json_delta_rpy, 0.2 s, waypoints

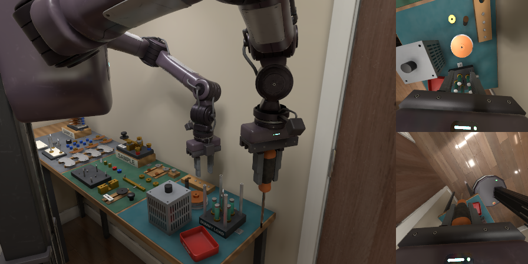R 431 -249 334, 0 0 -100, -100 -1 0, 29. L 423 119 160, 1 -2 -100, 98 19 0, 38. Base. Camera 116 -721 647, 30 88 -36, 94 -33 -1

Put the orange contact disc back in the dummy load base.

{"right": {"position": {"x": 0.2, "y": -0.3, "z": 0.2}, "grip": 0.00}, "left": {"position": {"x": -10.1, "y": 34.1, "z": -35.6}, "rotation": {"roll": 1.0, "pitch": 0.2, "yaw": 0.0}}}
